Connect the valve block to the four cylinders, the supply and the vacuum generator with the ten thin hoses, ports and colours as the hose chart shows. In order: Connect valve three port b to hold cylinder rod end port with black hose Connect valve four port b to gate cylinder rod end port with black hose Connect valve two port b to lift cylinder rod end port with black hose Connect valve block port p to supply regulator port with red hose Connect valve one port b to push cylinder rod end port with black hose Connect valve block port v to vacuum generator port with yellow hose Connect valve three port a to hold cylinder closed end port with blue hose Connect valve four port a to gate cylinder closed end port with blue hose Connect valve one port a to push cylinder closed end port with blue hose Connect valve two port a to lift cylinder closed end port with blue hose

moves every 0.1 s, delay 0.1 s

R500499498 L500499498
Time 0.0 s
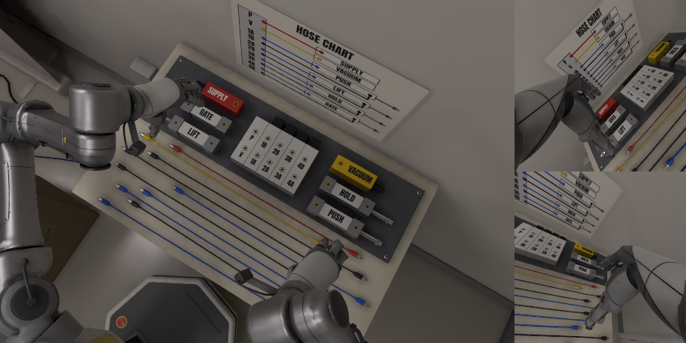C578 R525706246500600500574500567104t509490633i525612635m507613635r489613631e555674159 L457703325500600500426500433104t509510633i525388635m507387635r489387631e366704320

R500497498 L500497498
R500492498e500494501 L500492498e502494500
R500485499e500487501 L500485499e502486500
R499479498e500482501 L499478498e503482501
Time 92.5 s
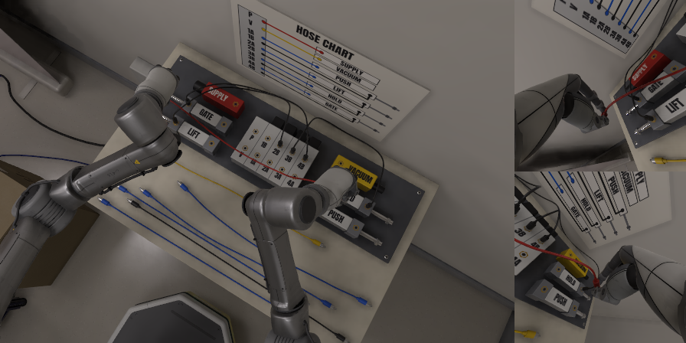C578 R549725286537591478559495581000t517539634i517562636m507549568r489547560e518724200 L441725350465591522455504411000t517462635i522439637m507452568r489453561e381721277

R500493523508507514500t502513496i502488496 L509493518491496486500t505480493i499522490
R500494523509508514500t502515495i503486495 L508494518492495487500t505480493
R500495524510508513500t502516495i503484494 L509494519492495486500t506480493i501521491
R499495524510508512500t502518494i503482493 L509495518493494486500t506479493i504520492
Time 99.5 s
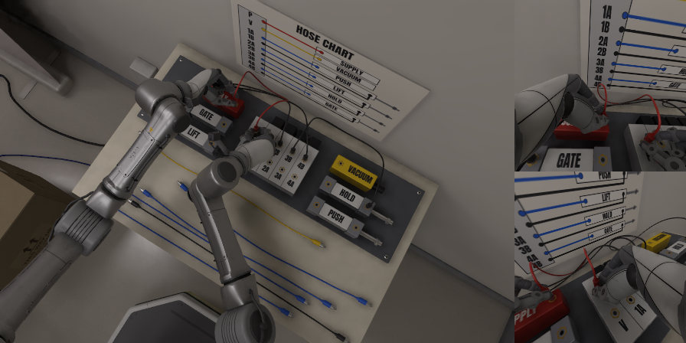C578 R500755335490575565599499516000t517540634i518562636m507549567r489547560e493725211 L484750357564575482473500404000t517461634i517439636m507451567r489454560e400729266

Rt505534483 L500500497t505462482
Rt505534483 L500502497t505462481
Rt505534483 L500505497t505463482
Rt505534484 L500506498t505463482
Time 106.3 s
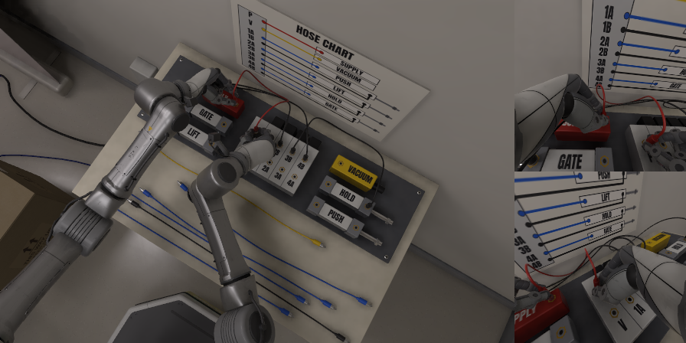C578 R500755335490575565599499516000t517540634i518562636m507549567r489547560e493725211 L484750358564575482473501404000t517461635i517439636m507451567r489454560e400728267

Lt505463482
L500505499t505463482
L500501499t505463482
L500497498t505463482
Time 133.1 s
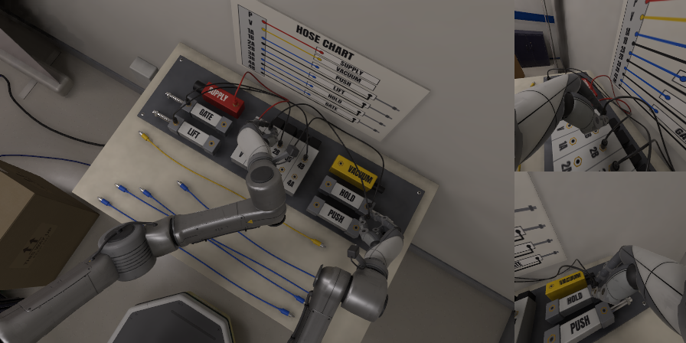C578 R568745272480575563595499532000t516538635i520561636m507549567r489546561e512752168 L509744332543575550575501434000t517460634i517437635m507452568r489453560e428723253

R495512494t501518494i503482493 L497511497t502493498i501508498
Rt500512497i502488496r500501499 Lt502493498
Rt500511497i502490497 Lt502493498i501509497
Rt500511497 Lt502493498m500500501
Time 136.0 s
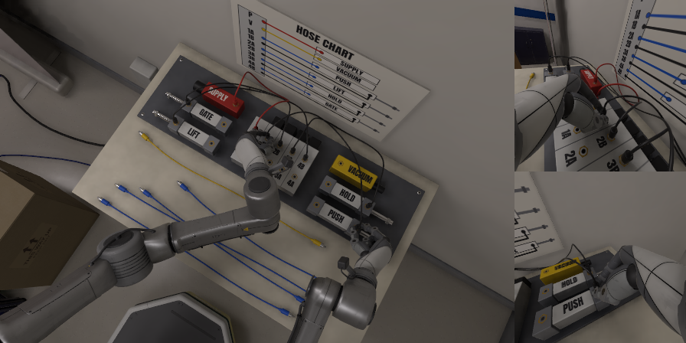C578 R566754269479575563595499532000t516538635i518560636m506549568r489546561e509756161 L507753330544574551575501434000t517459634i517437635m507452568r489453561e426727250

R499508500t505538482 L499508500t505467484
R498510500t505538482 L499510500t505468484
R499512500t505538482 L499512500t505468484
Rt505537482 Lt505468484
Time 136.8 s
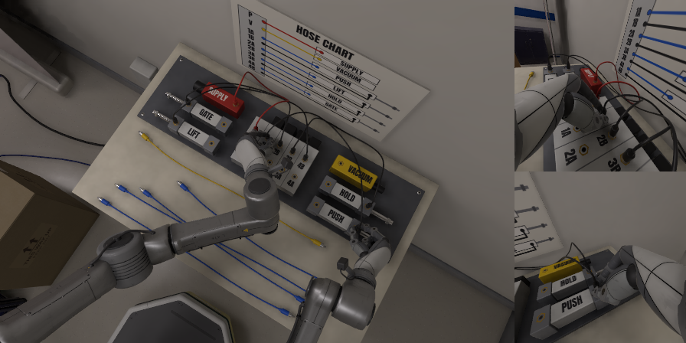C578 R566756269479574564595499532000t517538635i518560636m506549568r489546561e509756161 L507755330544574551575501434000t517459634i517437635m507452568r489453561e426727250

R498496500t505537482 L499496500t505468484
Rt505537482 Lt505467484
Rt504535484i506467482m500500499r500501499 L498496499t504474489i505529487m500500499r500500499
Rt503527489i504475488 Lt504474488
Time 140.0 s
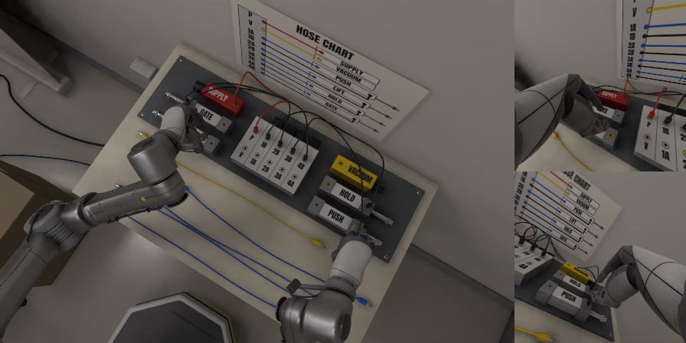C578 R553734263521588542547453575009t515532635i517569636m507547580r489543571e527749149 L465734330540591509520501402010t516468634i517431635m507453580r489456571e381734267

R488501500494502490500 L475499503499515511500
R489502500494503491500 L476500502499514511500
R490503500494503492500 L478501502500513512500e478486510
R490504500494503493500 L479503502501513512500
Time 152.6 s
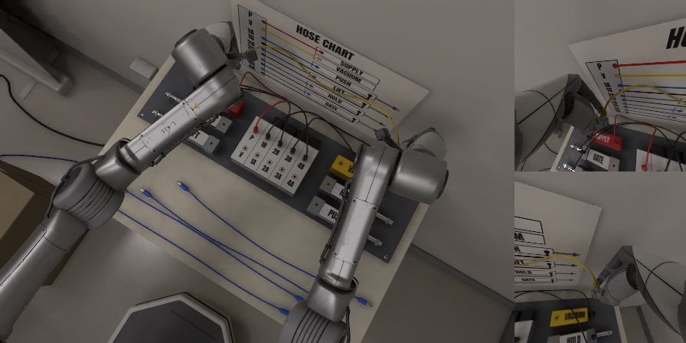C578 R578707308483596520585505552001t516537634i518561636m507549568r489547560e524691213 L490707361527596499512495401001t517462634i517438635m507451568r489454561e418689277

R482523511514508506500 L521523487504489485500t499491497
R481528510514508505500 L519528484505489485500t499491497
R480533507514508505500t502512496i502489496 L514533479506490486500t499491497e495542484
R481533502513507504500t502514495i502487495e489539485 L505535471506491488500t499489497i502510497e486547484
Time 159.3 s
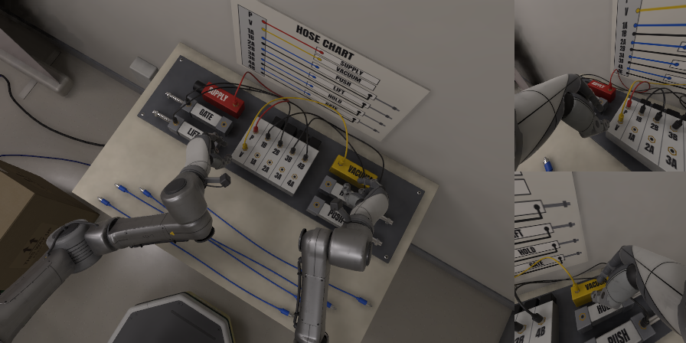C578 R562741294480581555593499537009t516532634i517569635m507547580r489543572e525738179 L480742317545586523535506407010t516468634i516431635m507453576r489457571e391741258

R500490485490495496500 L495490495499504519500m500500502
R499491485490495496500 L496491495500504519500m500500502
R499493486491495496500 L497492496500504518500m500500502e512480513
R500493486491495496500 L498493496500504517500m500500502e511481512
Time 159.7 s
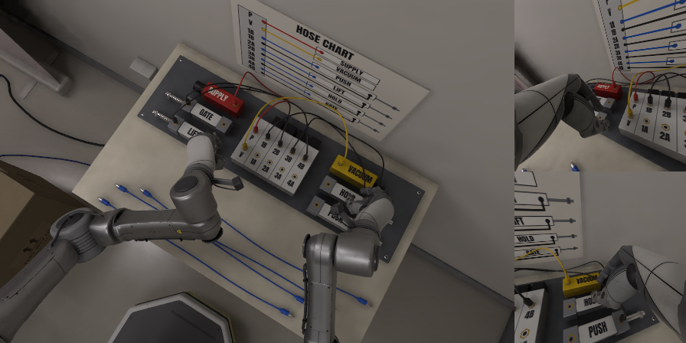C578 R562738287481589542590499543009t516532634i517569635m507547580r489543572e530734178 L477738316521596519526514404010t516468634i516431635m507453578r489457571e396734263

R500493487490495495500 L497494496500504517500e512483510
R499494487490495495500 L496495495500504517500e513488505
R498495486490495495500 L497495495501504517500e521502489
R499495484490494494500 L497495495502504516500e529515472
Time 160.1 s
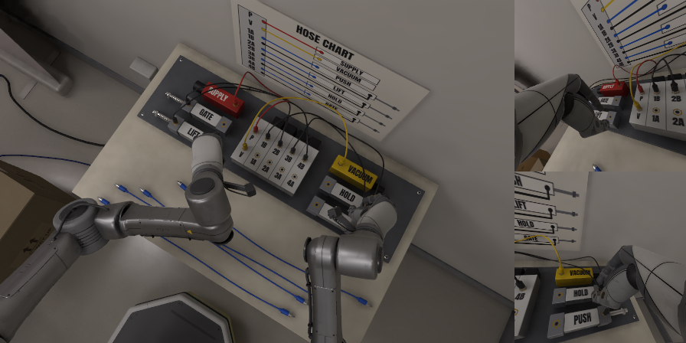C578 R562735281485595527587499550009t516532634i517569635m507547580r489543572e535731177 L475736314496598519515520403010t516468634i516431635m507453580r489457571e401727267

R499495483489493493500 L496498493502505516500e524515473
R500496481489493493500 L494499492502505516500e516510481
R498497479488493492500 L491499492503506515500e508509486
R499498475488493491500 L489501491502508514500e500509491
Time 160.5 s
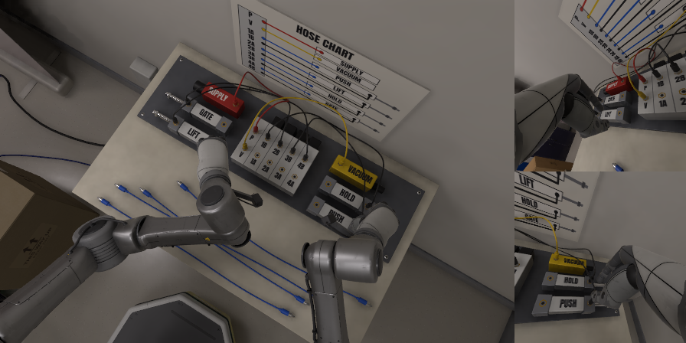C578 R563734271495599509581499559009t516532634i517569635m507547580r489543572e540727173 L472734311472593524501525403009t516468634i516431635m507453580r489457571e411734256

R499501471488492490500 L487503490501509513500e492509496
R500505468488491489500 L485506489501511511500e484511499
R500510467488491488500 L484510488500512510500
R499514467489492487500 L484515489499513509500
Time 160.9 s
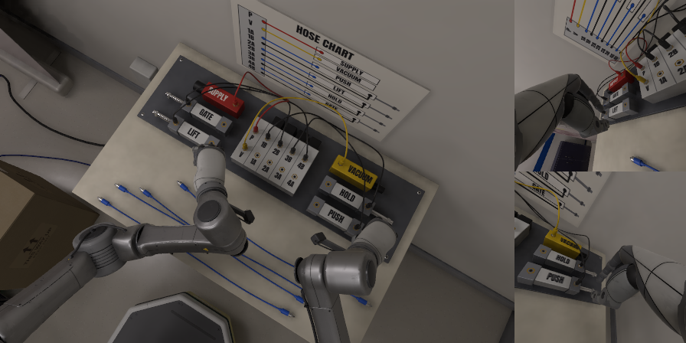C578 R564735260509599493573498568009t516533634i517569635m507547580r489543572e544726167 L467736308460587530484526405009t516468634i516431635m507453580r489457571e406738255

R499517467490492487500 L484518489499514508500
R499520467491491487500 L483520489499514508500
R499522467492491486500 L483521489498515507500e473519487
R500523466493492486500 L484522489498515507500e472519485
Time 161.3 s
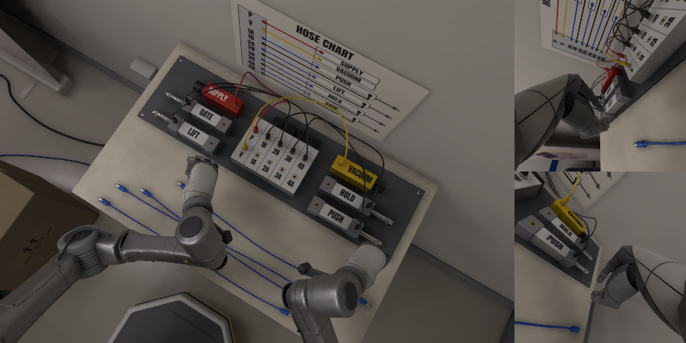C578 R565743244531593481563495577009t516532634i517569635m507547580r489543572e547728153 L460743303456581538461521410009t516468634i516431635m507453580r489457571e394744254

R500524465493493486500 L483523488498515507500
R499524468494493487500e503500465 L484523489498515506500
R499520474495494489500 L486519492498513504500
R499514481497496492500 L490513495498509503500
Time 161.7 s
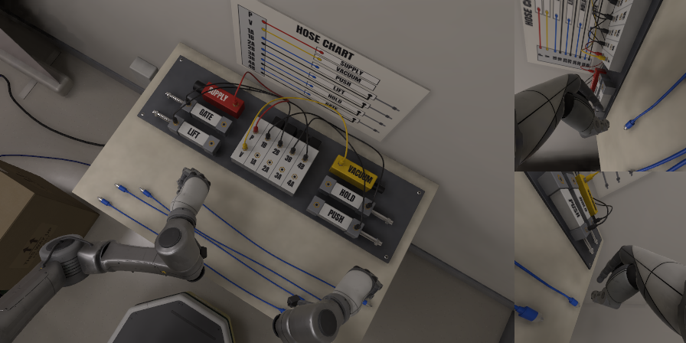C578 R566753230552582478552490585009t516532634i517569635m507547580r489543572e549730136 L454753298458578547439514422009t516468634i516431635m507453580r489457571e380751249

R499507491498498496500 L495507498
hold
R500499500
L499499499
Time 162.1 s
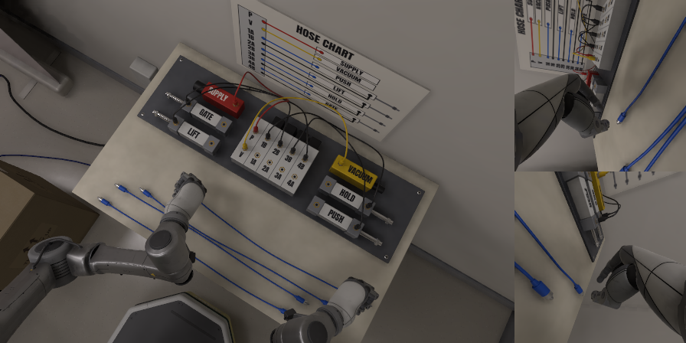C578 R566757225559577477547489587009t516532634i517569635m507547580r489543572e549730130 L452757297459577549432510427009t516468634i516431635m507453580r489457571e374752248

R499500499499500499500t500502500i500498500 L498500500500500501500t500499500i500503500
R502504498496501497500 L496505502501499505500i500502500
R504510498493501495500t500506499i500494499m500500498r500500498 L495511504503498508500t500495499i501506498m500500498r500500499
R503517499492501493500t500501500i500499500m500500501r500500499 L497517504504497510500t500499500i500501500m500499500r500500501
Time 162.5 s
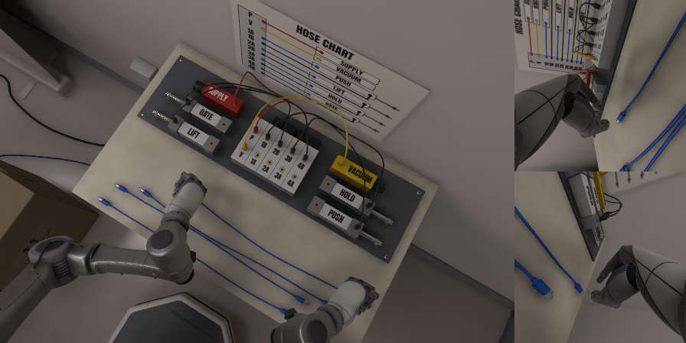C578 R567758224561575475548491587007t516534634i517568635m507547580r489543572e549730131 L451758298456576549433509427008t516467634i517433635m507453580r489457571e375751248

R502520499492501491500t500501500i500498500m500500501 L498520503505498510500t500501500r500500501
R500519499494500492500t500498501i500502501r500500501 L498519501505499508500t500498500i500503500m500500499r500500499
R498516500497500495500t500501500i500498500 L498516499504499505500t500500501i500499500m500500501r501500500
R498512499t500499500i500501500 L499513499502500502500t500499500i500502500m500501500
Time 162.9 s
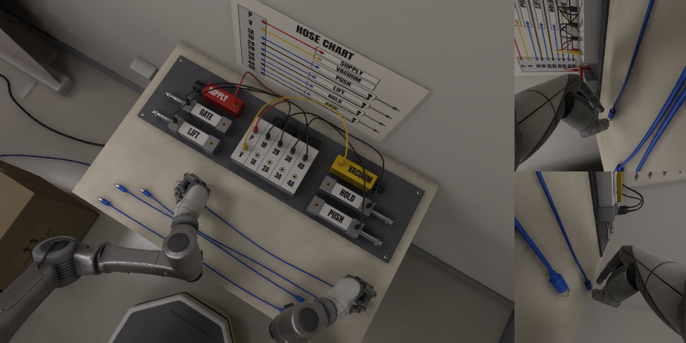C578 R569766224568565466548496588004t516536634i517566635m507547580r489543571e547732135 L450766299445565552434504425006t516466634i517435635m507453580r489457571e376752248

R499508499500500499500e499501503 L499509499t500500501i500498501m500500501r500500501
R499504500i500501500
L499503500i500498500
Lt500501500
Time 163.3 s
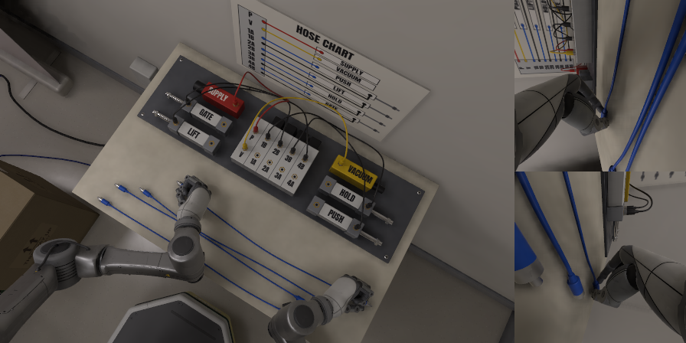C578 R569769224570562465548495588005t516535634i517566635m507547580r489544571e546733135 L450769299443563554434504425004t516464634i517435636m507453580r489457571e376752247

Rt500500501
Rt500501500i500498500 L498502500t501496500i500503500
R499501499t501504500i500496500 Lt501495500i500505500
R499500499t501505500i500496500 L498501500t501495500i500505500
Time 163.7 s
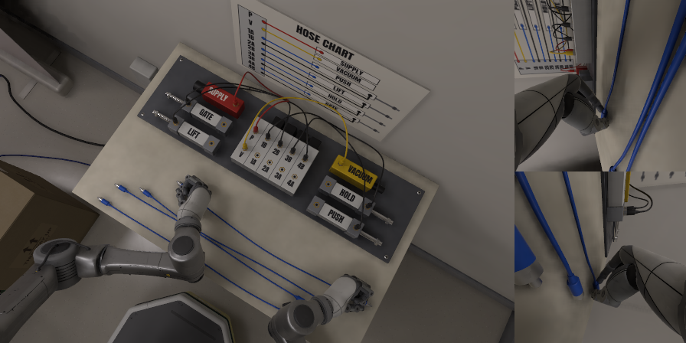C578 R569769224570562465548495588005t516535634i517566635m507547580r489544571e546733136 L450769299443563553434504425005t516465634i517434636m507453580r489457571e377752247

Ri500495500 Lt501493500i500505500
Rt501506500i500499500 Lt501493498i501505498
Rt501507498i501495498m500500499 Lt501487496i502511496m500500497r500500497
R500500500t501513496i502489496m500500497r500500497 L498501501t502481493i503516493
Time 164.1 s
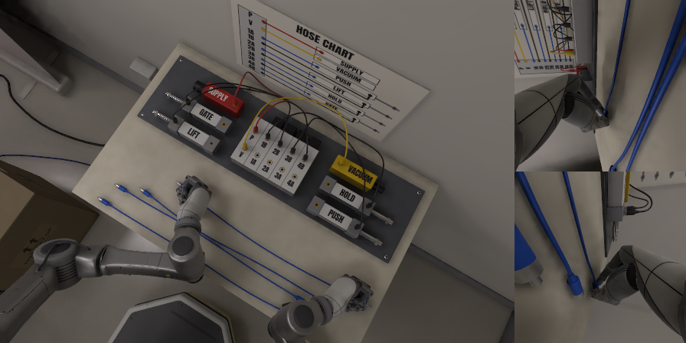C578 R569769224570563465548495588002t516537635i517563636m507547580r489544571e546733135 L450769299443563553434504425001t516463635i517438636m507453580r489457571e377752247

R500498500t502518493i503483493m500500496 L499499501t502480493m500500496r500500497
R499495500t502518493i503484494r500500497 L499495500t502480493i503516494m500500497r500500497e500497504
R498490500t501516494m500500497r500500497 L500490499t502481493m500500497r500500497e502496505
R496485500t501510497i502490497m500500497r500500497 L501486498t501486495i502513496m500500497r500500497e505496505
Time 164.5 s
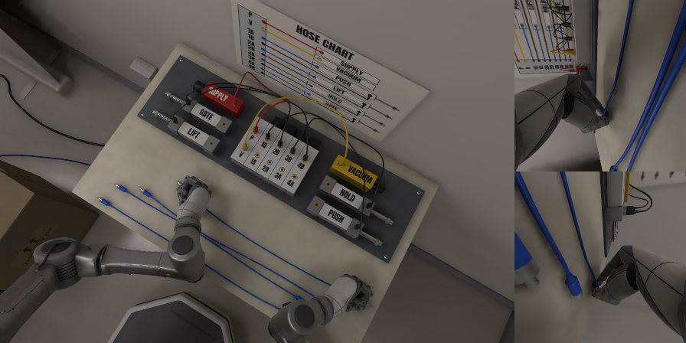C578 R569768224570563465548495588000t517539634i518561635m507547577r489544568e546733135 L450768299443563553434504425000t517461635i518439635m507453576r489457567e377751248

R495481501t500508498i500492498m500500497r500500497 L502481497t501492498i501508498m500500497r500499497
R495481502t500508498m500500497r500501497 L502482497t501492498i501509497m500500497r500499497
R497489501t501508498m500500497r500501497 L501490498t501492498m500500497r500499497
Rm500500497 Lt501491497m500500497r500499498
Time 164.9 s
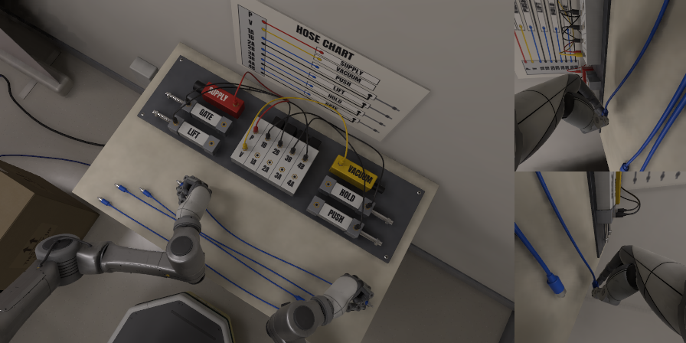C578 R568761225570563466548495588000t516538634i517561636m507547573r489544564e547731137 L451761298444563553434504425000t516462635i518438636m507452572r489456563e379750250

Rt501509497m500500497r500501498 L499499500
hold
hold
R493493509 L497494505501498499500
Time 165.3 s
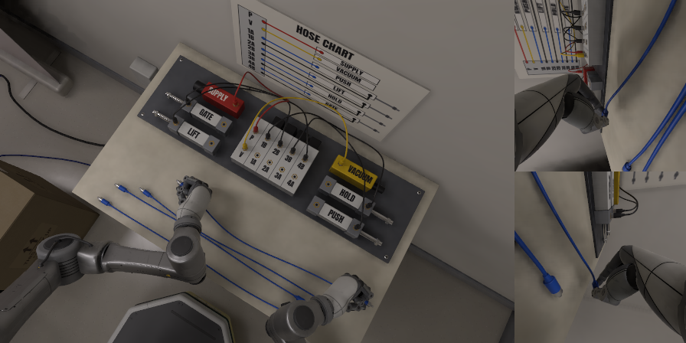C578 R568761224570563465548495588000t516538634i517561636m507547570r489545562e547731137 L451761298443563553434504425000t516462635i518438636m507452570r489455562e379750250

R487487519501501499500 L495488512501497499500
R483483528 L493484520501497499500
R481482535502501499500e493499541 L493483525502496499500
R481486539502501499500 L494486528502495498500
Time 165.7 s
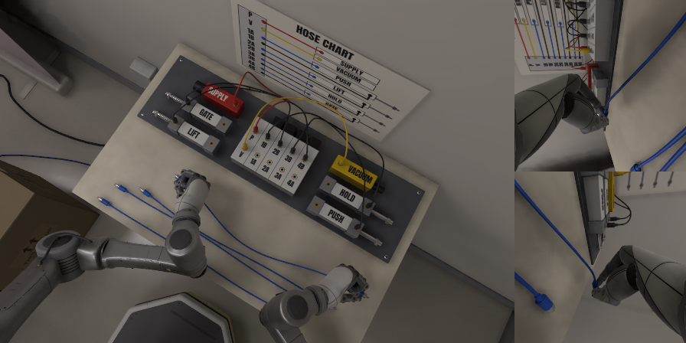C578 R563757232570563465549494587000t516538634i517561636m507547569r489545561e545733146 L450757303442563552437506423000t516462635i518438636m507452570r489455562e380748252

R482491541502501499500 L495491529502495498500
R483495542502501499500 L496495530502495499500t502489497i501509497m500499499r500499499
R484497542502500498500t501509498i502491497m500501499r500501500 L497498531502495499500t502488496i501511496
R486499543502500498500t501511497i502489496r500501499 L499499533502496498500t502486496i502512496m500499499
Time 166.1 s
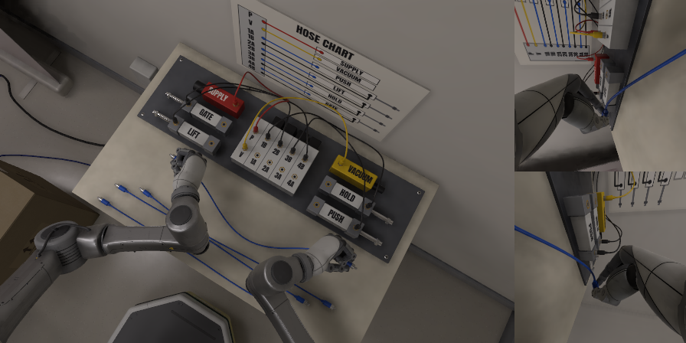C578 R556753250570563465551491586000t516538634i517561636m507547569r489545561e539732165 L448753317439563549443509418001t516462635i518438636m507452569r489454561e381744257

R491500542502500499500t501513496i502488495m500501499 L501499533502497498500t502484495i502514495e508487513
R499502535502500500500t501515495i502487495 L505502529502498499500t502483494i502516494e511487512
R506506526t501517494i502485494m500500499 L509506524t503482494i503518493m500500499
R507510514t502518494i503484494 L508509514t502482494
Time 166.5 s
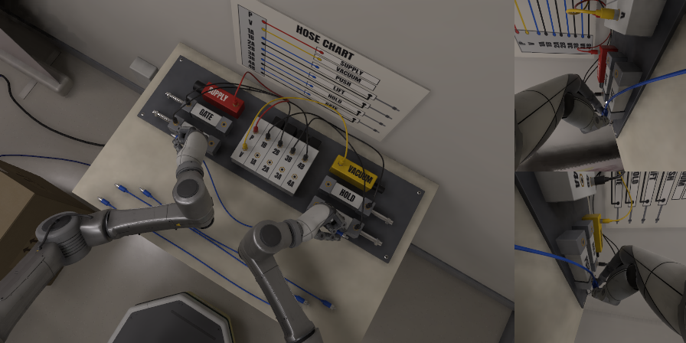C578 R553753270571562465552489585001t516538634i517561635m507549568r489546560e531730183 L449754332437563546449512415000t517461634i517439636m507451568r489454561e387738262

R504511505t502518494e498498503 L504511504t502482494
R501508500t501515495i502486495 L501507499t502482494
Rt501509497i501491497 Lt502487496i501513495
Rt500507498i501492497 L499500499500500500500t502489497i501511496
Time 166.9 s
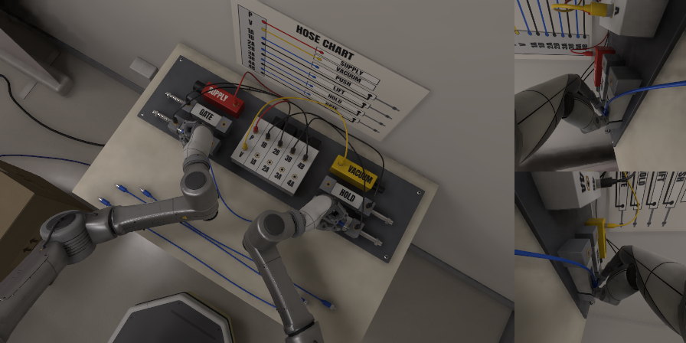C578 R555757273571562466551488585000t517539634i518561635m507549568r489546560e530729184 L451757335438562547449512415000t517461634i518439636m507451568r489454561e387738262

Rt500508498 Lt502487496i501513495
Rt500508498m500500501 Lt502491497i501508497
Rt501509498i501493498 Lt502490497i501509497
Lt502488496i502511496
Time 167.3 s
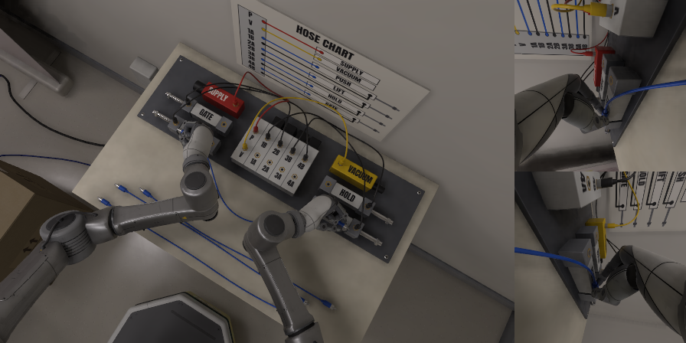C578 R555757273571562467551488585001t516537635i517561635m507549568r489546560e530729184 L451758335437562547449512415001t516462635i517439635m507451568r489454561e387738262

R500500499 Lt502491498i502508498
Lm500500501
Lt502490497i501510497
Rt501510497i502490497 Lt502489497i501512496
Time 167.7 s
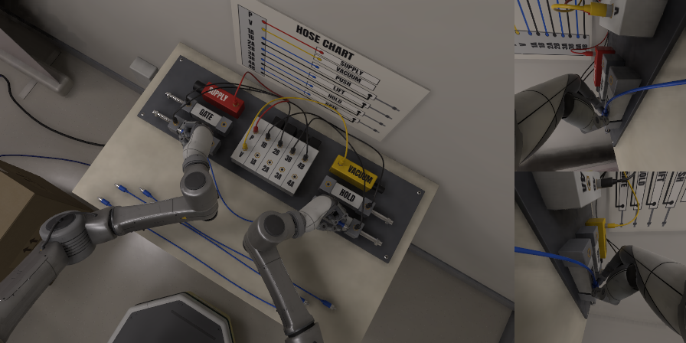C578 R555757273571562467551488585001t516538635i517562636m507548569r489546560e530729184 L451757335438562547448512415001t517461635i518438636m507451568r489454561e387738262

Rt501512496i502488496m500500499 Lt502487496i502514495
Rt501511496i502489496 Lt502488496i502512495m500500499
R500501499t500510497i501490497 L499501499t502489496i502511496
R500502499t500509497i501492497 L499502499t502491497i501509497
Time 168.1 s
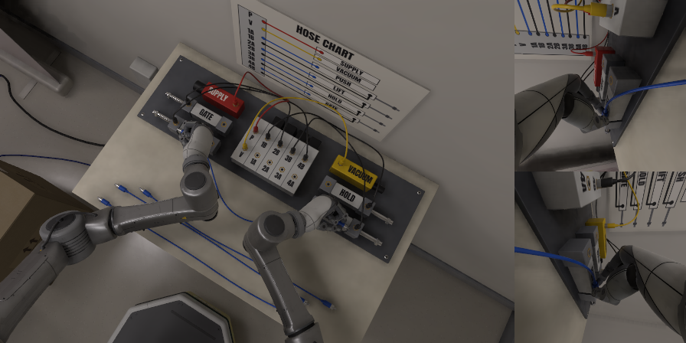C578 R555757273571562467551488585001t516538634i517561636m507549568r489546560e530729184 L451757335438562547448512415000t517461635i517438636m507451568r489454561e387738262

R500504499t500507498i501493498m500500501 L500503499t502492498i501507498m500500501
R500505499t500506498i501494498m500500502r500500501 L500505500t502494498i501507498m500501502r500500501
R500506499t500506498i501495498m500499503r500499502 L500506500t501495499i501506498m500501503r500501502
Rt500505499m500499503r500499503 Lm500501503r500501503
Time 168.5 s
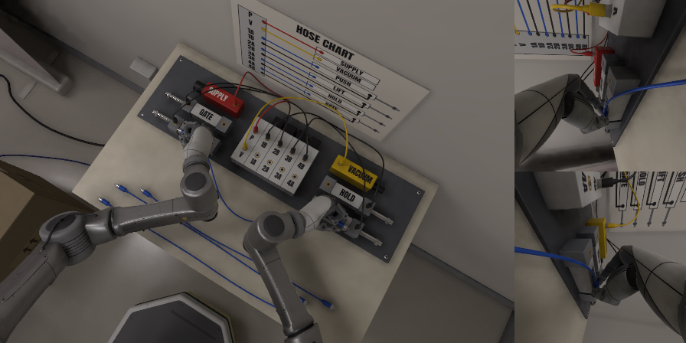C578 R554758273571562467551488585001t516538634i517562636m507548569r489546561e530729184 L451758335438562547449513415001t516462634i517437636m507452569r489454561e388738262

Rt500504499i501495498m500499503r500499503 Lt501495499i501506498m499500503r500501503
Ri501495499r500499503 Lt501496499m499500503
Rt500503499m500500502 Lt501496499i501506499r500501502
Rt500503499m500500502 Lm500500502
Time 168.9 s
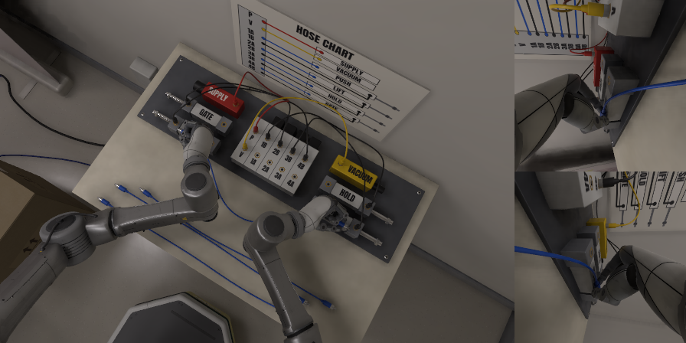C578 R554758273571562467551487585001t516537634i517563636m507547573r489545565e530730184 L451758335438562547449513415001t516462635i517437636m507452573r489456565e388738262

R501503499t500508498i501490497r500500501 L499503500t502492498i502510497r500500502
R501502499t501514496i503484495m499500500r500500499 L499502500t502485495i503516494m500500499r500499500
R500501499t502519494i504480492m500500497r500501498 L499501500t503481493i504521491m500500497r500499498
R500501498t502519494r500501497 Lt503481494
R499497500501500501500t501519494m500500497r500501497 L501496499499500499500t502481494i503520492m500500497r500499497
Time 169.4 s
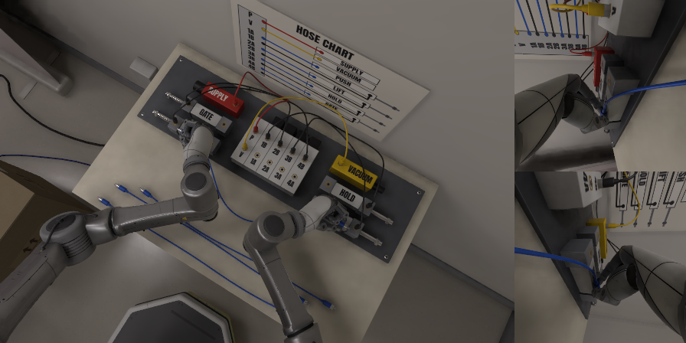C578 R555758273571562467551487585000t517538634i518562636m507547573r489545565e530730184 L451758335438562547449513415000t517461634i517438636m507452573r489455565e388738262

R497489503502499503500t501518494m500501497r500501497 L504488499498500497500t502481493m500500497r500499497
R499475504503499506500t501519493 L506474500497501495500t502483494i503517493
R504459501503500507500t501513496i500486495m500501498 L507460500495501493500t502489497i502512496m500499498r500499498
R509451497503500508500t501511497i499488496e515481503 L506451499495500493500t502490497i502511496
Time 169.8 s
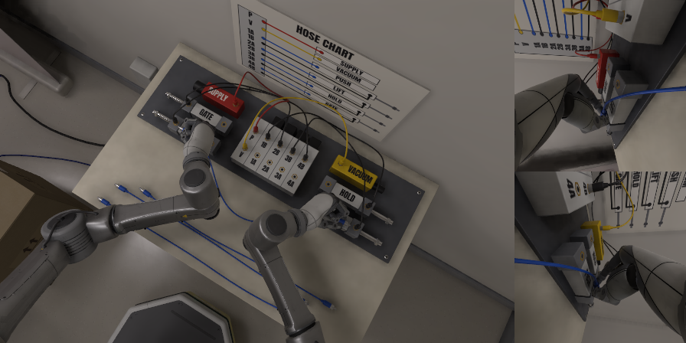C578 R555751275567567470551488585000t516538634i520561636m507548569r489546561e532727184 L453751336442567545448512415000t517461635i517438636m507452569r489454561e389736264

R513449494504500507500t501513496i500486495e518479501 L505449499495500494500t502488497i502513496e512480514
R517450492503500507500t502516495i502484494 L504449500495500494500t502485495i502514495e513478515
R519451491502501507500t502518494i503482493 L503450500495499495500t502484494i503516494e515477513
R521451490503502508500t502520493i503481492 L503452500495498494500t502482494i503518493
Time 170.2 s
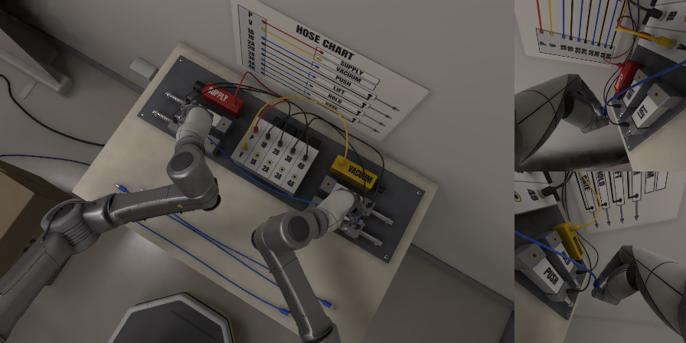C578 R560732273560575473552489585001t516538635i517562636m507548568r489546561e539720184 L456732335448575540449511415001t516462635i517438636m507451568r489453560e393730268

R523451490503502510500t502519493 L505452501493498492500t503480493i504520492
R523459496504503512500t502519493 L510458505491497491500t502480493
R522470506505504514500t502519493 L515470511490495489500t502481493
R523480517506505515500t502519493 L521480518490494488500t502484495i500517493
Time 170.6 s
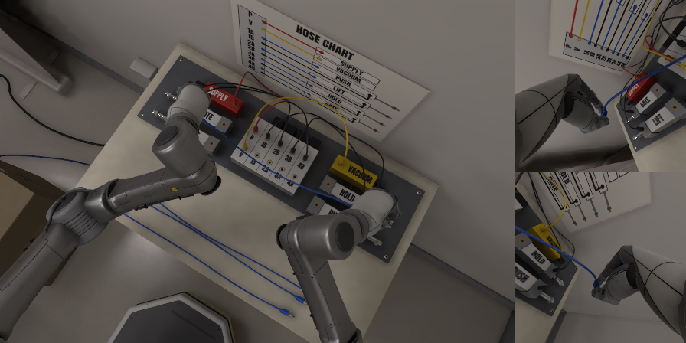C578 R569713270547585475556493583001t516538635i517561636m507548568r489546561e544710184 L459713336456585530453507412000t517461634i520438636m507451568r489453560e402719273

R524484525506506514500t502519493 L525485524490493487500t503482494i500519492
R525487528507506514500t502519493 L527487527491491487500t503481493i501520491
R525489529508507513500t502519493 L528489527492490487500t503480493i503519492
R524490528508507512500t502519493 L528491525494490486500t503480493
